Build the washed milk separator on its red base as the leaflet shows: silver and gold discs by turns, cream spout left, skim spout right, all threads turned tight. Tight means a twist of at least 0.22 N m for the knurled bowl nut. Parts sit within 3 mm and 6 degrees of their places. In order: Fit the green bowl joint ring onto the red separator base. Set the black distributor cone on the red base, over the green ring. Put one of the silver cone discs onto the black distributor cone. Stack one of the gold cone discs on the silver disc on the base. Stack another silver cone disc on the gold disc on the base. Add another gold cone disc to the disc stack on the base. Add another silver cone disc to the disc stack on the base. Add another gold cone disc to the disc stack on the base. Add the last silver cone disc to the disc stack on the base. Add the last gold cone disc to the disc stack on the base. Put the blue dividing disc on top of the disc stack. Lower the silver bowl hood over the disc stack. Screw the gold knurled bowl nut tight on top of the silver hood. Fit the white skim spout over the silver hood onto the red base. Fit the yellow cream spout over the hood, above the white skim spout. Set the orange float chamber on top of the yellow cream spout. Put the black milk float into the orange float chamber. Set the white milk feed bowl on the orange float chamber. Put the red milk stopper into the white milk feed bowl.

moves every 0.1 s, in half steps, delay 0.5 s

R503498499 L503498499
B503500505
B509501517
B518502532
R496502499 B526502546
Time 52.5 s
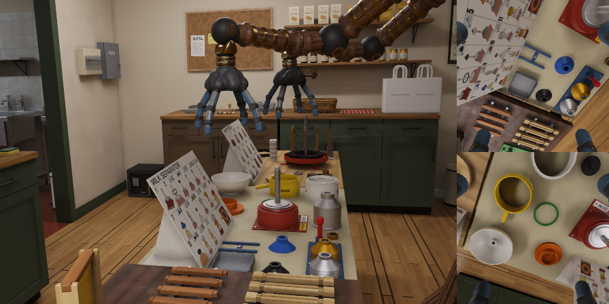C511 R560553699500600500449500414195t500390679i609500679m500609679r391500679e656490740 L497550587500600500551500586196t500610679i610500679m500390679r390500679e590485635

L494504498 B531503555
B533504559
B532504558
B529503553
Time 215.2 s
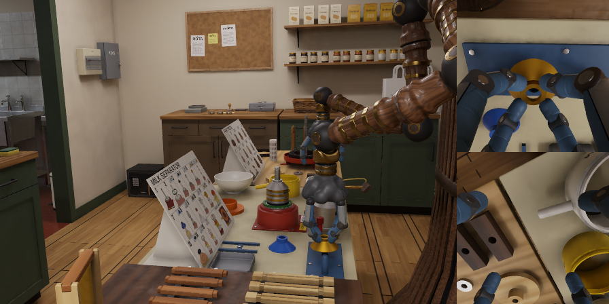C511 R600610727501600500401501485148t500416679i584500679m500584679r417500679e677568664 L564621545500600501556501417030t500525679i524500679m500475678r474500679e620507469

L470460600t500497498i495501498m499504498r506501497
L473460599
L475460599
L473460597
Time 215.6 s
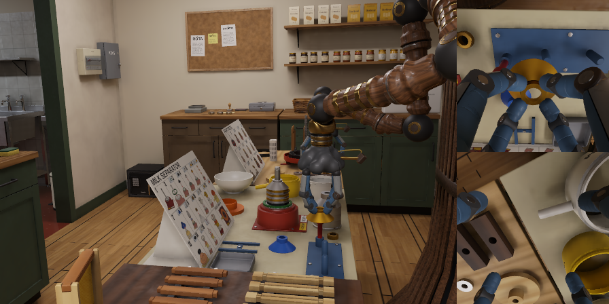C511 R600610727501600500401501485148t500416679i584500679m500584679r417500679e677568664 L561603556500600501556501417030t500525678i523500678m501475678r474500679e611504470

L473460597
L473460599
L473462599e419506583
L473460597
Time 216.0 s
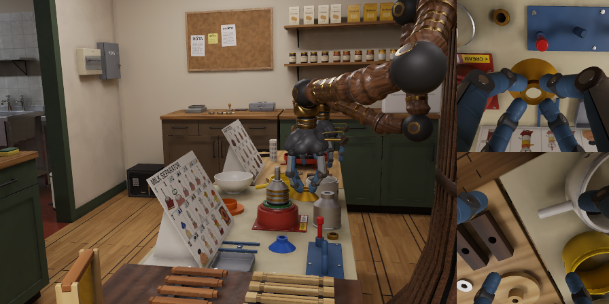C511 R600610727501600500401501485148t500416679i584500679m500584679r417500679e677568664 L554594578500600500556500417030t500525678i524500678m501476678r475501678e593510482

L473460597499500502500
L474462595
L478472584
L482486568
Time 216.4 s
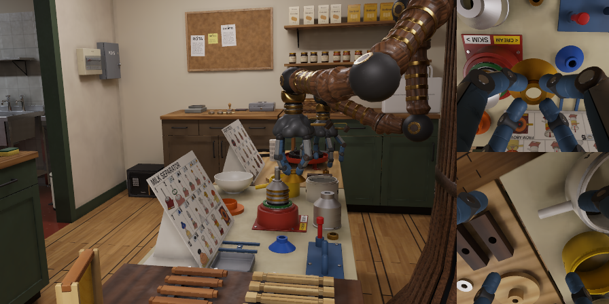C511 R600610727501600500401501485148t500416679i584500679m500584679r417500679e677568664 L547586599501600500556500417030t500525678i524501679m501476678r475501678e575513499

L489508543
L497524520
L501518504e501502504
hold
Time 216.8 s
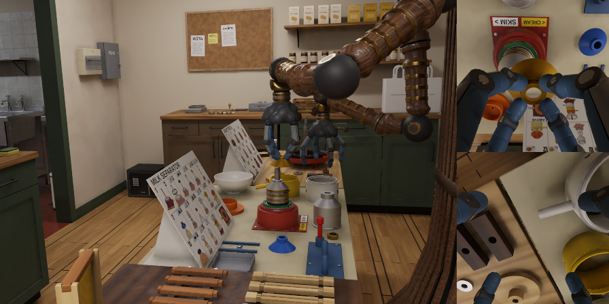C511 R600610727501600500401501485148t500416679i584500679m500584679r417500679e677568664 L541578619501600499556499417029t500525678i524501679m501476678r475501678e562513518

Li495499498m498503498
L503500499
hold
Lm500503499
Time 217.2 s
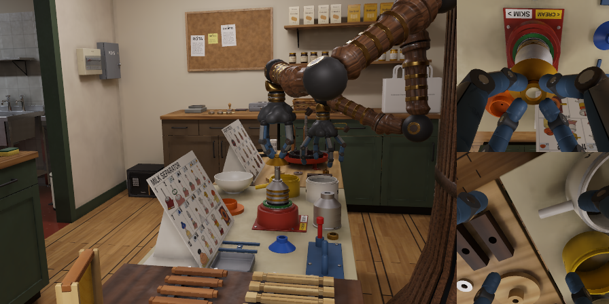C511 R600610727501600500401501485148t500416679i584500679m500584679r417500679e678568664 L539582625500600499556499417029t500525678i524501679m500476678r475501678e559514524

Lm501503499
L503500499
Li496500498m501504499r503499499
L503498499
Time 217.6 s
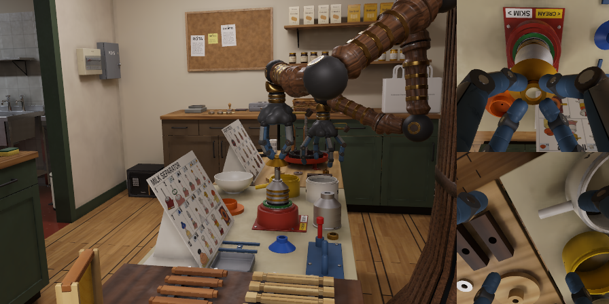C511 R600610727501600500401501485148t500416679i584500679m500584679r417500679e678568664 L539582625500600500556500417029t500524678i523500679m499476677r475501678e559514523

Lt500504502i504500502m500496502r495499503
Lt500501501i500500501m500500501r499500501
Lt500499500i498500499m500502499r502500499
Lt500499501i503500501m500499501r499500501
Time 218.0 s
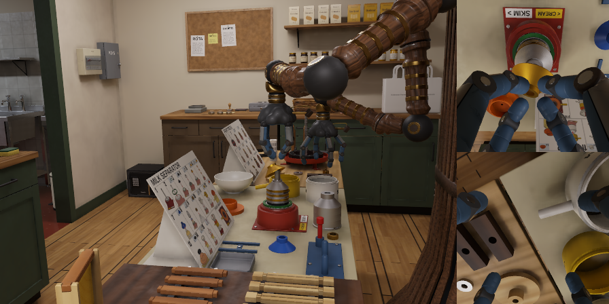C511 R600610727501600500401501485148t500416679i584500679m500584679r417500679e678568664 L539582625500600500556500417024t500522677i519500677m500479677r480501676e560514523

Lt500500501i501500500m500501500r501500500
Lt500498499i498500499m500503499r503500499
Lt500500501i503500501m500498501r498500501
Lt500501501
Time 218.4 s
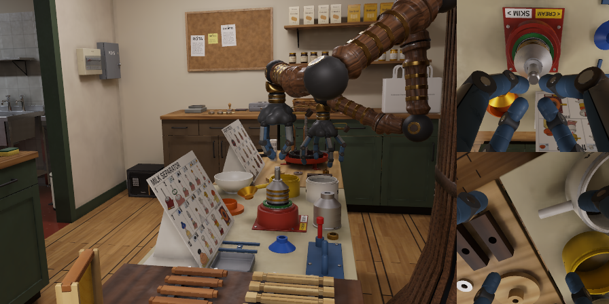C511 R600610727501600500401501485148t500416679i584500679m500584679r417500679e677568664 L539582625500600500556500417025t500523678i519500677m500479677r479500677e560514523

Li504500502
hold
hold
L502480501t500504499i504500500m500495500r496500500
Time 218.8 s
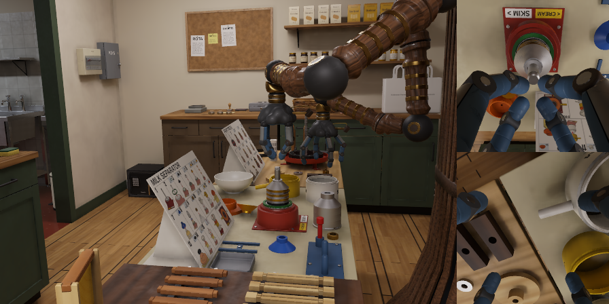C511 R600610727501600500401501485148t500416679i584500679m500584679r417500679e677568664 L539582625500600500556500417022t500522678i519500677m500481677r480500677e560514523

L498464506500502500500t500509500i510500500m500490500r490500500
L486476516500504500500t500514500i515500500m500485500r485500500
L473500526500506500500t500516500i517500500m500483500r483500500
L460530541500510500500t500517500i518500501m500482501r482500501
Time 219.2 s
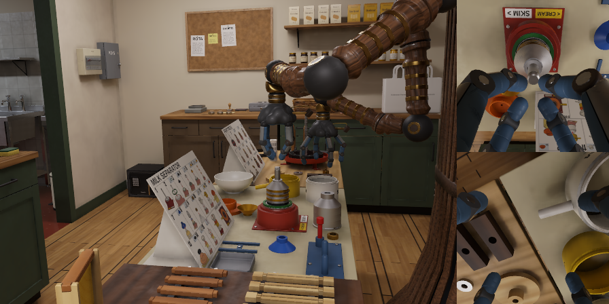C511 R600610727501600500401501485148t500416679i584500679m500584679r417500679e677568664 L539582625500600500556500417027t500524679i523500679m500477678r477500678e560514523

L447550551500514500500t500517500i518500500m500481500r482500500
L442560555500516500500t500517500i519500500m500481500r481500500e476500566
L439562557501516503500t500513500i514500500m500486500r486500500e479500569
L441564557501516503500t500507500e484502573
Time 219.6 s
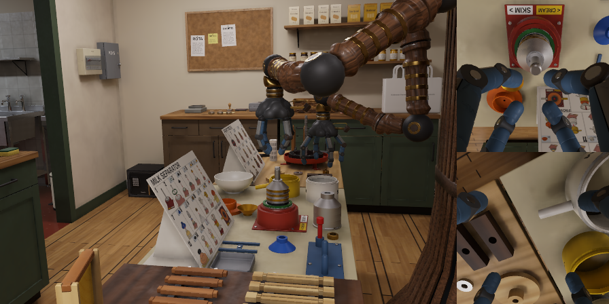C511 R600610727501600500401501485148t500416679i584500679m500584679r417500679e678568664 L536578628500600500553500415055t500538679i537500678m500463678r463500678e557512526

L442564555501516503500e487504576
L445566550503514503500e492508574
L454566545503512503500
L471558528501508503500
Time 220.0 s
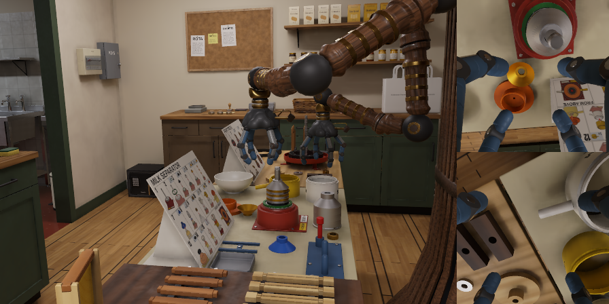C511 R600610727501600500401501485148t500416679i584500679m500584679r417500679e677568664 L522590639501600499543499410098t500559679i558500679m500441679r442500679e552512540

L488544510
L497522501
L503506499503500503500
hold
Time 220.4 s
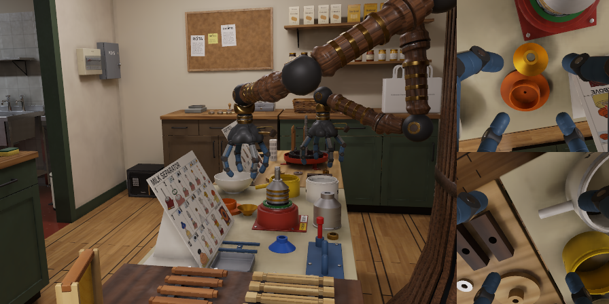C511 R600610727501600500401501485148t500416679i584500679m500584679r417500679e678567663 L510605650501600499533499406104t500561679i561500679m500438679r439500679e550513557

hold
L504504499500486500500t500497500i497500500m500503500r503500500
L505512498500470500500t500495499i493500499m500507499r507500499
L507514498499466502500t500498500i498500500m500502500r502500500
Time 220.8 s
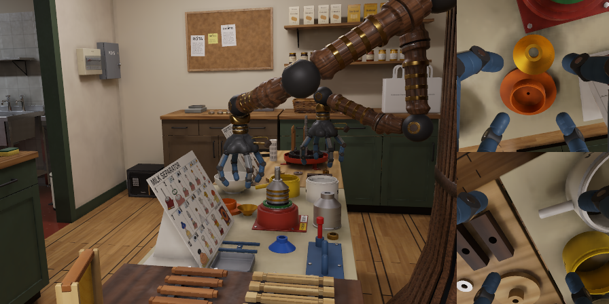C511 R600610727501600500401501485148t500416679i584500679m500584679r417500679e678567663 L508611652501600500532499405104t500561679i561500679m500438679r439500679e551515560

L508514496499466502500e507512505
L508514496500466500500e507510505
L506512496500466500500e509514503
L506512496500466500500e511518504
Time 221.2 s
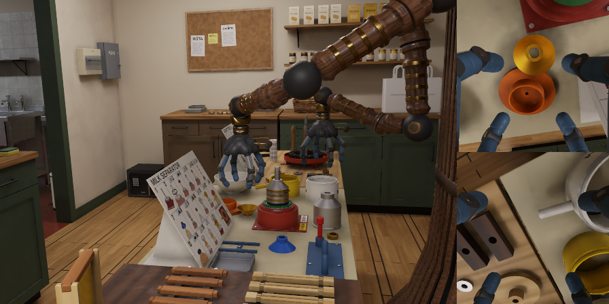C511 R600610727501600500401501485148t500416679i584500679m500584679r417500679e678567663 L509613652500600500542500409098t500559679i559500679m500441679r441500679e552517560

L505514498500464500500e511518504
L505514498500464500500e511516506
L508514496500466500500e511516504
L508514496499466502500e513516505
